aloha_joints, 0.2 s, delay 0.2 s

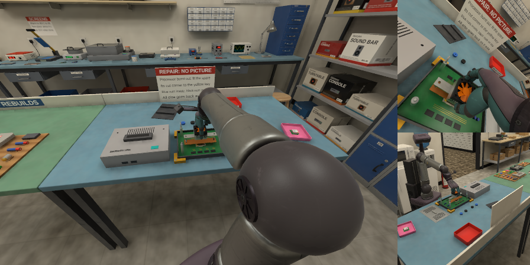R joints 28 -1 13 100 -1 43 3, 505 -106 940, 0 0 -100, 96 -29 0, 50, tips 15 14 124, 24 80 125, 7 80 125, -10 42 56, -22 42 51. Torso joints 442. Base. Head -24 37. Camera 21 118 1341, 73 -32 -60, -41 -91 0
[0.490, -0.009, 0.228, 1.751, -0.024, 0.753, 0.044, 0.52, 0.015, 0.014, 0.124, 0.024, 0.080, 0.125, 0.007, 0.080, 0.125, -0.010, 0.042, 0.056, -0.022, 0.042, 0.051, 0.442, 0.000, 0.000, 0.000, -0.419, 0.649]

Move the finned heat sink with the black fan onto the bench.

[0.546, 0.106, 0.170, 1.471, 0.046, 0.920, -0.105, 0.37, 0.017, 0.041, 0.119, 0.023, 0.065, 0.123, 0.005, 0.067, 0.122, -0.010, 0.042, 0.057, -0.021, 0.041, 0.052, 0.442, 0.000, 0.000, 0.000, -0.418, 0.649]
